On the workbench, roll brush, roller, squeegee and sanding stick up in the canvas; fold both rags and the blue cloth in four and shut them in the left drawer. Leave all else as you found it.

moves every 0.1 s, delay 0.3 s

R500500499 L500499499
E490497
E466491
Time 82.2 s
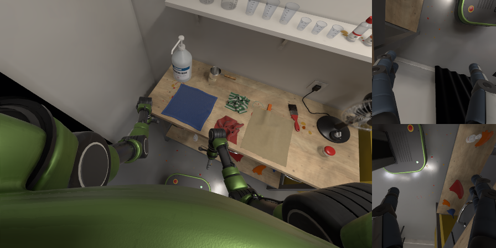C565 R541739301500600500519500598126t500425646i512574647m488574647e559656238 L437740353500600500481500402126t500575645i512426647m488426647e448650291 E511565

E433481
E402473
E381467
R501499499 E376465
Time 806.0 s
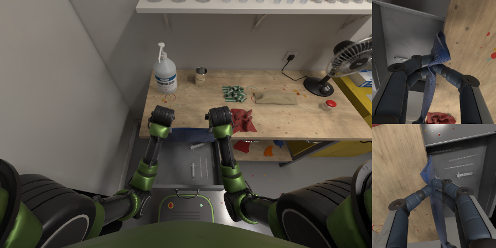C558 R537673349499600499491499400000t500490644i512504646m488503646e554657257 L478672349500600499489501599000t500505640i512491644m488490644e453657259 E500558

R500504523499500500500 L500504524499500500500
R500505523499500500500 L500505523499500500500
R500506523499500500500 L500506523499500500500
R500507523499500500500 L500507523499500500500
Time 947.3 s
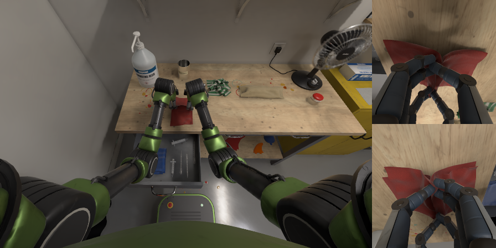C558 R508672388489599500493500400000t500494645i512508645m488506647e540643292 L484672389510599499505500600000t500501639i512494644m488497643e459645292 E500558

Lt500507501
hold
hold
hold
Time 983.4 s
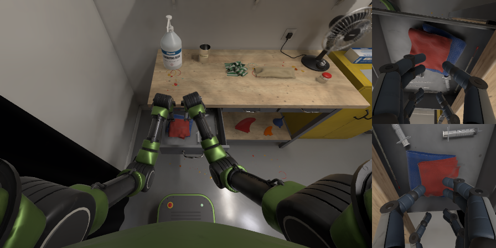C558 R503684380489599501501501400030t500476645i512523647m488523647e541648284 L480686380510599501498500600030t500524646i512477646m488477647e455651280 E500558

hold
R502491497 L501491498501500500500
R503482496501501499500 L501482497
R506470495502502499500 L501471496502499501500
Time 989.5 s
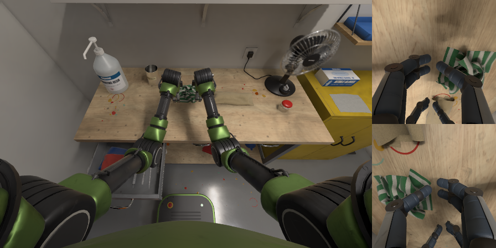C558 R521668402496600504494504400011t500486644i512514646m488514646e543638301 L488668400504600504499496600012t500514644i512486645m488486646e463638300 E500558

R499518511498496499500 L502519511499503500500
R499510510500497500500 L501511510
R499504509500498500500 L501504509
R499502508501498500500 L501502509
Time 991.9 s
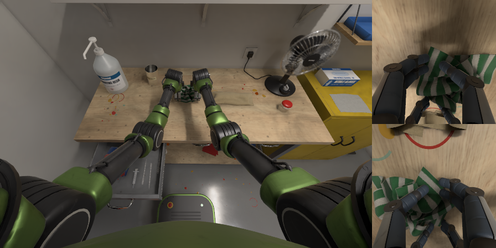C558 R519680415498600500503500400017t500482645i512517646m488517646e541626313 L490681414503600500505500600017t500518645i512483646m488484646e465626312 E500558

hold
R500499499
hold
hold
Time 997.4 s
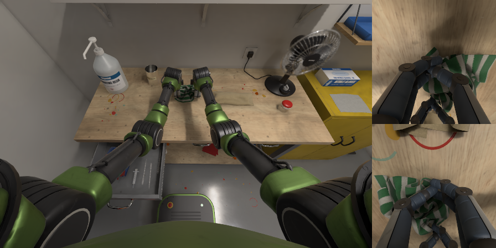C558 R520678416498600500503500400000t500498643i512502646m488503644e541625314 L489678416503600500505500600000t500490639i512506642m488508642e465625313 E500558

Lt500515507i500490505m500488505
R500498499
Lt500513505
hold
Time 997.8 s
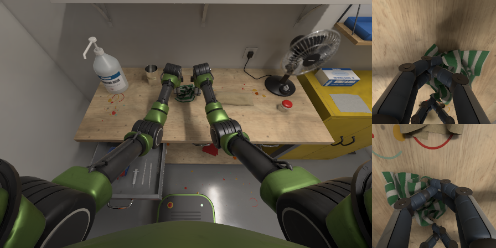C558 R520673416498600500503500400000t500498643i512502646m488503644e541625314 L489673416503600500505500600000t500490639i512506642m488508642e465625314 E500558

Lm500490504
Li500491504
Lt500512504
Lm500490505
Li500490505m500489505
Lt500511504i500490505m500489505
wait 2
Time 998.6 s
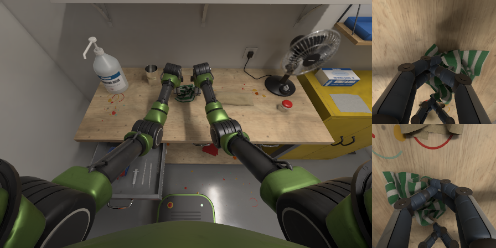C558 R520673416498600500503500400000t500498643i512502646m488503644e541625314 L489673416503600500505500600000t500495640i512505643m488506643e465625314 E500558

hold
Lt500511503
Li500489506m500488506
hold
Lt500509503i500488506m500488506
Lt500509503
hold
Lt500509503
Rt500525482i500478487m500481489 Lt500510502i500487506m500486506
R500498498t500512491i500491493m500493495 L500498498t500517503i500480507m500479507
R500497497t500490500i500511500m500511501 L500497497t500527504i500470508m500471507
R500497497t500477502i500518501m500521502 L500496497t500532504i500464508m500465508
R500497497t500477504i500521502m500521503 L500496497t500531505
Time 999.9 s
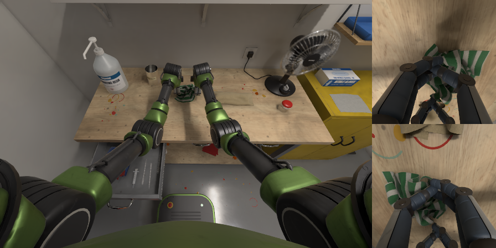C558 R520673416498600500503500400000t500498643i512502646m488503644e541625314 L489673416503600500505500600000t500498638i512508642m488509642e465625314 E500558

R500497497t500484502 L500497497t500530506
R500496497 L500497497t500516503m500478504
R500496497m500502500 L500497497t500504502i500494500m500492500
L500497497t500499502m500497499
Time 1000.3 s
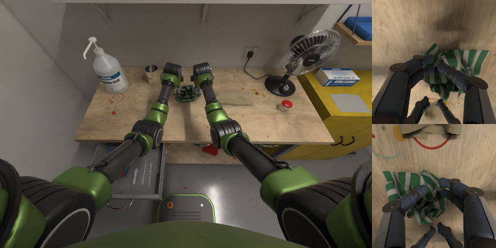C558 R520672416498600500503500400025t500478645i512519646m488521646e541625314 L489672415503600500505500600020t500522641i512484648m488486647e465625313 E500558

R500497497i500501500 L500497497i500500499
R500497497 L500497497t500498501m500500499
R500497497 L500496497t500498501i500501499m500501499
R500497497
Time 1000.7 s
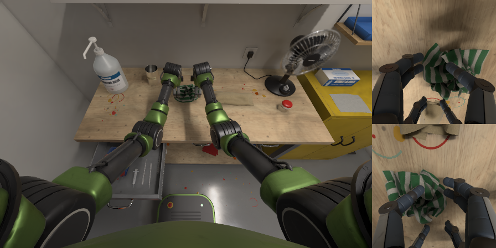C558 R520671415498600500503500400033t500474645i512524647m488525647e541625313 L489671414503600500505500600039t500530643i512473649m488474648e465626313 E500558

R500497497 L500497497t500499501
R500497497 L500497497
hold
R500498498
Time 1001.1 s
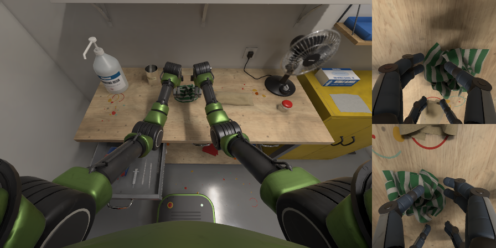C558 R520670415498600500503500400034t500474645i512525647m488525647e541626313 L489670414503600500505500600036t500527644i512474648m488474647e465626313 E500558

Lt500499501i500501499
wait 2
R501499496 L499499496499500500500
R501500494499501500500 L498500493
R501502490498502500500 L498502489498499501500
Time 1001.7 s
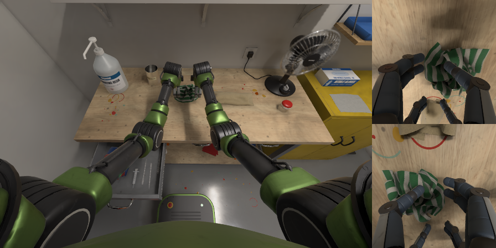C558 R520670414498600500503500400034t500474645i512525647m488525647e541626313 L489670414503600500505500600035t500527646i512475647m488475647e465626312 E500558

R501503489497502499500 L498504486498499501500
R501504488497502499500 L498505485497498501500
R501506489496503499500 L498507485497498501500
R500509490495504499500 L498508487496498502500
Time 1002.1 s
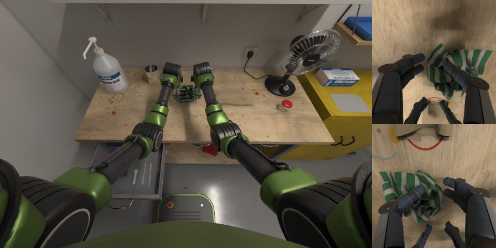C558 R520671412498600498502498400034t500474645i512525647m488525647e541627312 L488670411503600498504502600034t500526646i512475647m488475647e465627312 E500558

R500511493495504499500 L499510489496498502500
R500511499 L499512493496498502500
R500512504 L500513497497498501500
R499512506 L501512502
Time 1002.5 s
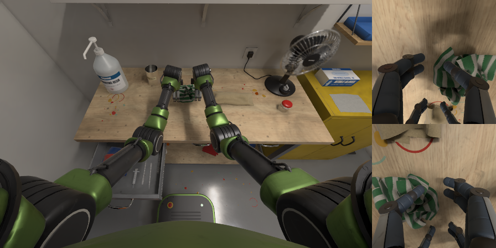C558 R520673409499600493498493400034t500474645i512525647m488525647e541628311 L488673407501600494502506600034t500526646i512475647m488475647e464630309 E500558

R499512506 L502512504
R500511504 L501511505
R500510501 L501510503
R500508500 L500508501
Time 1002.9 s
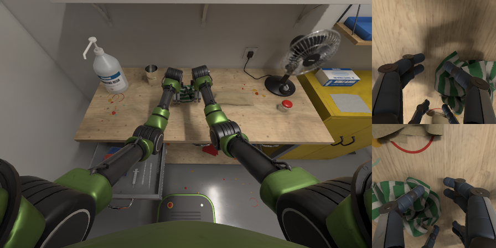C558 R520678410500600491497491400034t500474645i512525647m488525647e540626313 L488678406500600491500509600034t500526646i512475647m488475647e465629310 E500558

R500506499 L500506500
hold
hold
hold
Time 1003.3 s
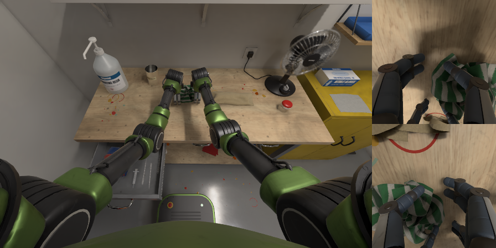C558 R520681411500600491497491400033t500474645i512525647m488525647e540625314 L488681408500600491500509600034t500526646i512475647m488475647e465628311 E500558

R500503493 L497502494
R500502486t500499501 L493502488
R500502477 L488502480
R500502471 L485502474t500501500
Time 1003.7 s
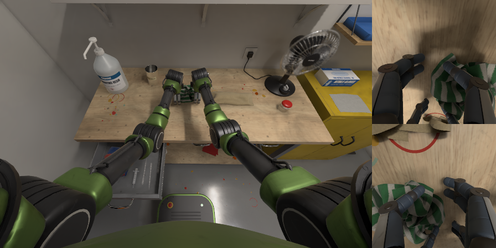C558 R520682412500600492497492400033t500474645i512525647m488525647e540625315 L488682408500600492500508600033t500525645i512475647m488475647e465627312 E500558

R499503467 L484502471499499500500
R499503466 L484502471
R499503467 L484502471
R500503467 L485502471499499501500t500500501
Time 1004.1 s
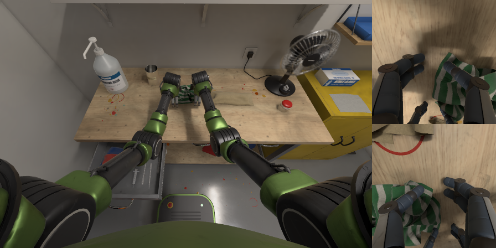C558 R520681405500600493497493400034t500473646i512525647m488525647e541631309 L484681402500600492500508600034t500526645i512475647m488475647e463633306 E500558

R499503467t500501500 L486502470
R499503466 L486502470
R498503467 L486502470
R497503467 L487502470499499500500
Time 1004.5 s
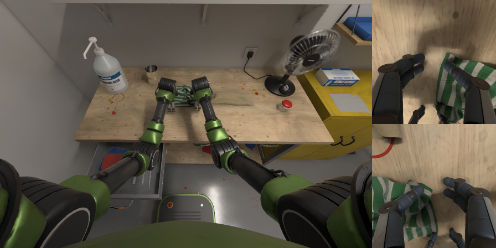C558 R520681395500600493497493400034t500473646i512525647m488525647e542639300 L479681393500600492499508600035t500527645i512475647m488475647e460640298 E500558

R496503467 L487502469
R496503467 L488502469
R495503467 L488502469498499500500t500499500
R494503468 L489502469
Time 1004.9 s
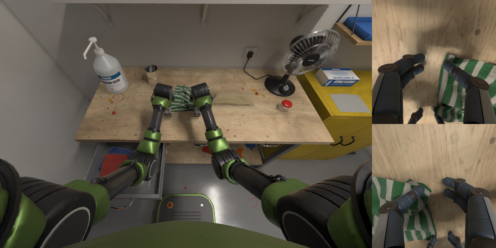C558 R519682385500600493497493400034t500474645i512525647m488525647e543645291 L475681385500600493498507600035t500527646i512475647m488475647e457646289 E500558

R494503471 L490502472
R494503474t500501501 L492502475
R495503479 L493502480
R496503484 L495502485
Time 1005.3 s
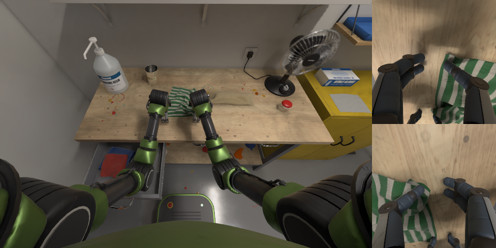C558 R517682374500600493496493400034t500474645i512525647m488525647e544649283 L471681373500600492497508600034t500526646i512475647m488475647e455651281 E500558

R498503489t500501500 L497502490
hold
hold
hold
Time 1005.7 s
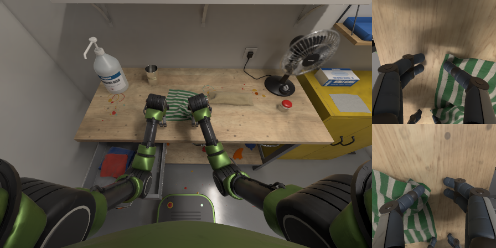C558 R515681368500600493497493400033t500474646i512525647m488525647e545651278 L469681368500600492497508600034t500526646i512475647m488475647e453653275 E500558

R498503495499503500500 L497502496499499500500
R496503493499507500500t500499500 L494502493
R493502490499511500500 L490502490499498500500
R491502488498514500500 L487502488499498500500
R490502487498516500500 L485502488499498500500
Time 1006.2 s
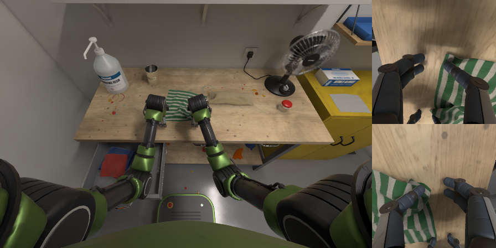C558 R515682367500600493496493400033t500475646i512525647m488525647e545652277 L468681367500600492497508600034t500526646i512475647m488475647e453653274 E500558

R489502487499517500500 L484502487499498500500
R489502487499517500500 L484502487499497500500
R488502487499517500500 L485502487
R488502488499517500500 L485502487499498500500t500501500
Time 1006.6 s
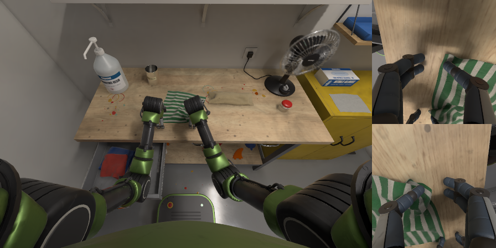C558 R512682364498600492481492402034t500474645i512525647m488525647e543652276 L465681364501600492495508600033t500526646i512475647m488475647e452654271 E500558

R488502489499517500500 L485502487499498501500
R488502489499517500500 L485502487499497501500
R487502489499517500500 L485501487
R487502489499517501500 L485501487499497500500
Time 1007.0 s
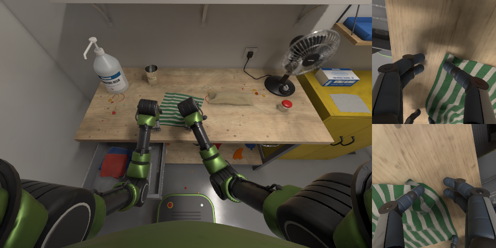C558 R509682360497600493461492408034t500474645i512525647m488525647e542652275 L459681360501600492492508599033t500525645i512475647m488475647e450656267 E500558

R486502489499517501500 L485501487
R488502490499516500500 L486501488500498500500
R489502491499514500500 L488501489500498500500
R491502493499511500500 L491501491
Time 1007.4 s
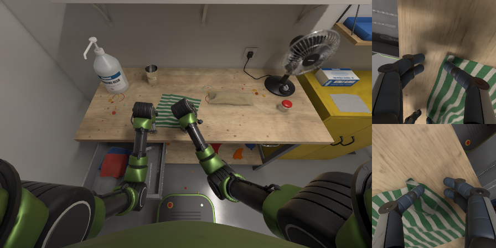C558 R504682357495600494443492418034t500474645i512525647m488525647e539651275 L454681356501600492489508599034t500526645i512475647m488475647e449656263 E500558

R494502495499508500500t500500501 L493501493
R496502496
hold
Lt500501501
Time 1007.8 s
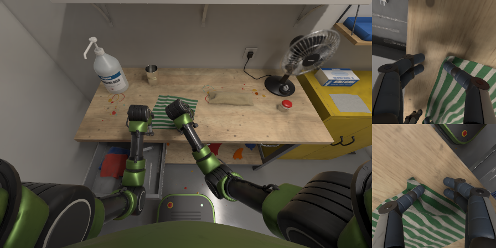C558 R500682354494600495430492429033t500474645i512525647m488525647e537650276 L450682353501600492487508599034t500526645i512475647m488475647e448657260 E500558

hold
hold
R500494498499500501500 L500494499500498500500
R501485499499499501500 L502486500500497500500t500502500
R505474504501494500500 L506475505502497500500t500501500
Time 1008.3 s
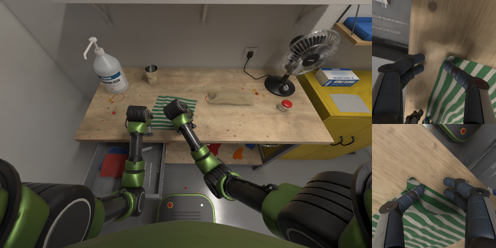C558 R499681354494600495427492432034t500474646i512525647m488525647e536650277 L449681352501600492487508599034t500526646i512475647m488475647e448657259 E500558

R510468509502489499500t500500499 L510469510503498501500t500500499
R518469517503485498500 L515471517503500501500t500499500
R524474524503484498500 L518476524503501501500t500499500
R528481529503485498500 L520482529
